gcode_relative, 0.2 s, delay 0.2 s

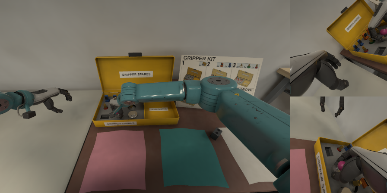R 568 21 42, -1 2 -100, 89 46 0, 19, tips 15 28 124, 22 64 125, 3 61 125. L 629 261 117, 23 -14 -96, -84 48 -27, 50, tips 15 -14 125, 21 -79 126, 4 -80 126. Base. Head -14 41. Camera 170 -21 498, 73 -19 -66, -25 -97 0

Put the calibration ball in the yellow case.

T1 G91 G1 X0.0 Y0.0 Z0.0 A0.0 B0.0 C0.0 S22.6
T1 M100 (thumb) 0.0 -3.3 0.1
T1 M100 (index) 0.7 4.3 0.1
T1 M100 (middle) 0.2 3.1 0.1
T2 G91 G1 X0.0 Y0.0 Z0.0 A0.0 B0.0 C0.0 S50.1
